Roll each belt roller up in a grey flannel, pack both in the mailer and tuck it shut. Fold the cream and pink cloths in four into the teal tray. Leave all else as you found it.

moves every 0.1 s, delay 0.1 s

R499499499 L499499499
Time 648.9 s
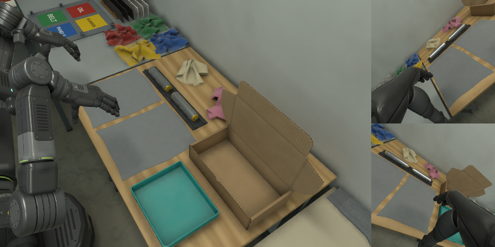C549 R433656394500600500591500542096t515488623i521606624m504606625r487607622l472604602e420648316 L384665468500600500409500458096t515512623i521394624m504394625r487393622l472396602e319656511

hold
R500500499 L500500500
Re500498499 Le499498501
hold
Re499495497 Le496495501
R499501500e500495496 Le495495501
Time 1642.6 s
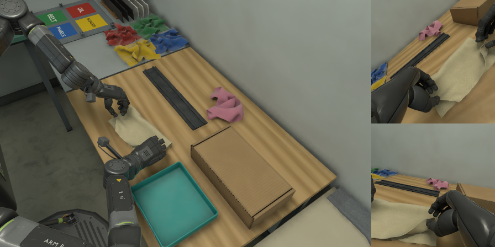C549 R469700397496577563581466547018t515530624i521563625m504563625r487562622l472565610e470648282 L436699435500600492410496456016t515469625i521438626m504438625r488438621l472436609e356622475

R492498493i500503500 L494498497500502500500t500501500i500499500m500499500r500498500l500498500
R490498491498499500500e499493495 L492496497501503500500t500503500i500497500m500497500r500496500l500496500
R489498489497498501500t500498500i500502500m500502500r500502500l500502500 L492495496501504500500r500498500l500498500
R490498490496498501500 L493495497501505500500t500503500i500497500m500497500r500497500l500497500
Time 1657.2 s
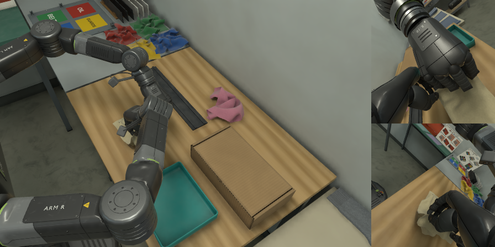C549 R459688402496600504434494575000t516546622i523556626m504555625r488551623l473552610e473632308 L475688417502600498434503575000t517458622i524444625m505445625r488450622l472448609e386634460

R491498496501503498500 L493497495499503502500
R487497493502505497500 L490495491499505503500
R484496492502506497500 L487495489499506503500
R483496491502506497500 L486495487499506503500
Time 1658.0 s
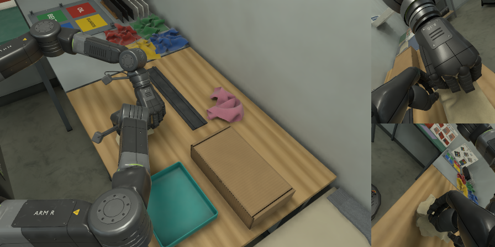C549 R449686397504600509444495583000t516546622i524556625m504554625r487550622l473551610e472624299 L467686409493600495444500583000t517458622i524444625m505445625r488450622l472448609e386634459

R497498499 L498498498500501501500
L499498500
hold
hold
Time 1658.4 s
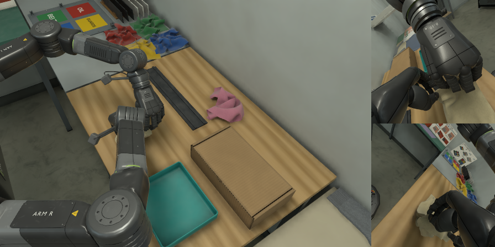C549 R449686397504600509445495583000t516546622i524556625m504554625r487550622l473551610e472624299 L467686409492600495445500584000t517458622i524444625m505445625r488450622l472448609e387634459

B500497500
B500489500
B499476500
B499463501
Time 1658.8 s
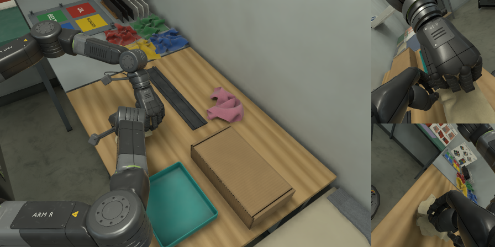C549 R451686394505600508444496583000t516546622i524556625m504554625r487550622l473551610e474624295 L468686406493600494445501583000t517458622i524444625m505445625r488450622l472448609e389634455

B499453501
B498447500
B498445500
B498448500
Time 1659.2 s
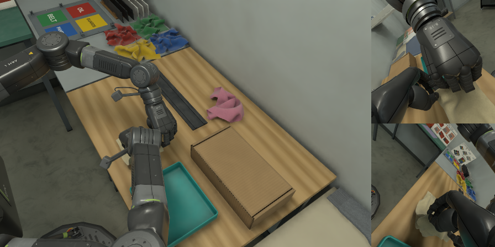C549 R463686373504600509444495583000t516546622i524556625m504554625r487550622l473551610e486624276 L481686385492600495445500583000t517458622i524444625m505445625r488450622l472448609e401634436

B499452501
B499461501
B499473500
B499486500
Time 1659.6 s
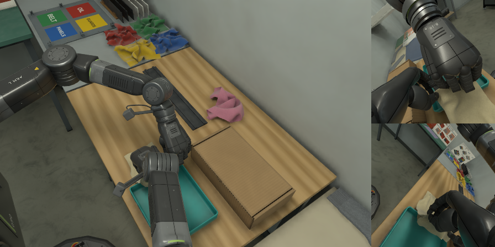C549 R472686359504600509444495583000t516546622i524556625m504554625r487550622l473551610e495624262 L490686370492600495445499583000t517458622i524444625m505445625r488450622l472448609e409634421

hold
hold
hold
hold
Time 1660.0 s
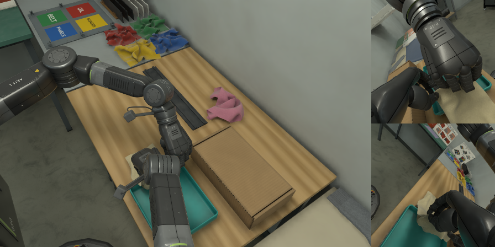C549 R471686360504600509444495583000t516546622i524556625m504554625r487550622l473551610e495624261 L489686371493600495445500583000t517458622i524444625m505445625r488450622l472448609e409634421

hold
hold
hold
hold
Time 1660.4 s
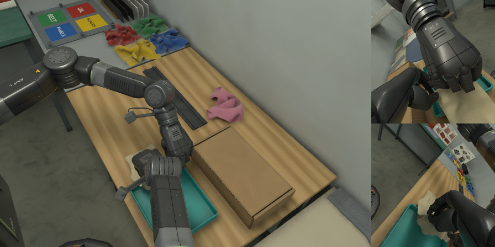C549 R472686358504600509444495583000t516546622i524556625m504554625r487550622l473551610e495624261 L490686370492600495445500583000t517458622i524444625m505445625r488450622l472448609e410634420

R501499497 L501499497
R504499492 L504499492499500499500
R507500488 L507500487
R509500486 L508500485499500499500
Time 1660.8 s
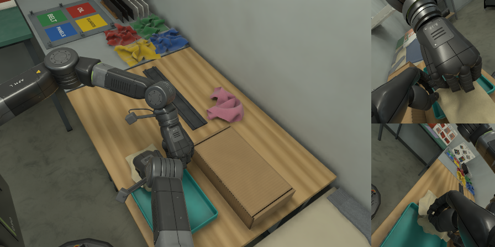C549 R474686356504600509444495583000t516546622i524556625m504554625r487550622l473551610e495625257 L492686368493600494445501583000t517458622i524444625m505445625r488450622l472448609e411634419

R511500484500501500500 L509500484498500499500
R511500483 L510500483498500498500
R511500483 L510501482498500498500
R510500483e497503484 L510500483498500498500
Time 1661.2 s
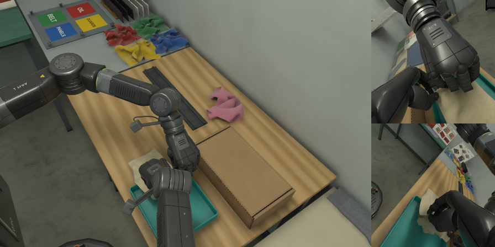C549 R479687349504600509445495583000t516546622i524556625m504553624r488550622l473551610e494628250 L496687360495600492445504583000t517458622i524444625m505445625r488450622l472448609e416636414

R510500484e496501484 L510500484e511501487
R510500484 L509500484499500499500e511500486
R510500484 L509500484498500498500e510501487
R509502484 L508502484
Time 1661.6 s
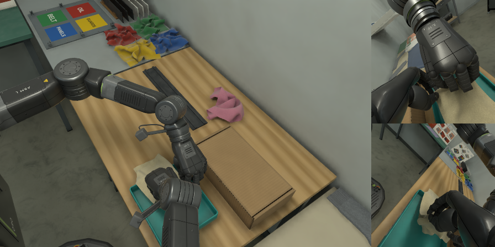C549 R484687342504600509445495583000t516546622i524556625m504553624r488550622l473551610e493629243 L501687353497599490445507583000t517458622i524444625m505445625r488450622l472448609e420637409

R509501484 L509501484498500499500
R509500484 L509501484
R509501484 L509501485499500498500
R509502485 L508501485499500498500
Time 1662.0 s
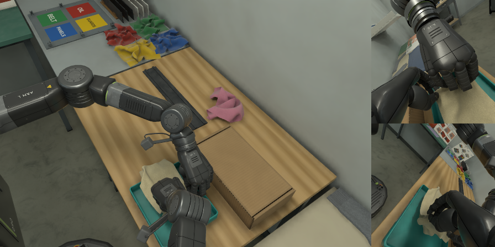C549 R488688335504599509445495583000t516546622i524556625m504553624r488550622l473551610e491631237 L505688346498599488445509583000t517458622i524444625m505445625r488450622l472448609e424639403

R509502485 L508501485498500498500
R509501485 L509502485
R509501485 L509502485498500499500
R508501485e495500490 L508501485498499499500
